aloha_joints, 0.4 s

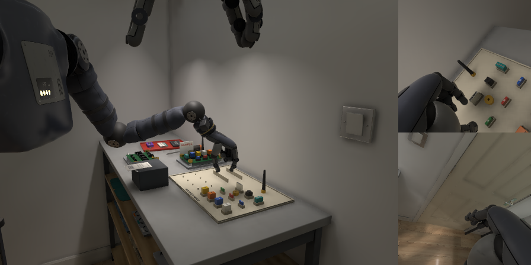R joints 118 73 -77 131 91 -95 58, 400 -270 454, 0 0 -100, 100 0 0, 96, tips 15 -12 123, 21 106 124, 4 106 125, -13 107 122, -28 104 102. L joints 13 34 -13 109 23 -78 26, 533 299 95, -1 0 -100, -100 -8 1, 18, tips 15 -23 124, 15 -70 125, 6 -43 74, -10 -40 66, -22 -39 59. Torso joints 819. Base. Camera 390 -574 414, 6 97 -21, 100 -6 0
[0.225, 0.596, -0.224, 1.902, 0.394, -1.353, 0.447, 0.19, 0.015, -0.023, 0.124, 0.015, -0.070, 0.125, 0.006, -0.043, 0.074, -0.010, -0.040, 0.066, -0.022, -0.039, 0.059, 2.065, 1.280, -1.344, 2.295, 1.591, -1.660, 1.011, 1.00, 0.015, -0.012, 0.123, 0.021, 0.106, 0.124, 0.004, 0.106, 0.125, -0.013, 0.107, 0.122, -0.028, 0.104, 0.102, 0.819, 0.000, 0.000, 0.000]

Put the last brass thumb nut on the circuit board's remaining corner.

[0.300, 0.523, -0.307, 1.735, 0.376, -1.237, 0.371, 0.19, 0.015, -0.023, 0.124, 0.015, -0.070, 0.125, 0.006, -0.043, 0.074, -0.010, -0.040, 0.066, -0.021, -0.039, 0.059, 2.065, 1.280, -1.344, 2.296, 1.593, -1.661, 1.012, 1.00, 0.015, -0.012, 0.123, 0.021, 0.106, 0.124, 0.004, 0.106, 0.125, -0.013, 0.107, 0.122, -0.028, 0.104, 0.102, 0.820, 0.000, 0.000, 0.000]
